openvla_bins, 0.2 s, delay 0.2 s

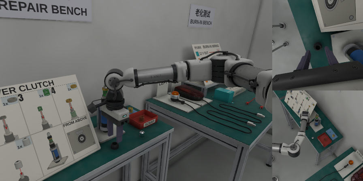R -81 173 708, -4 94 33, -68 -27 69, 45. Camera 1204, 4 -94 -33

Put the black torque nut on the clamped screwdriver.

128 139 132 128 128 128 104
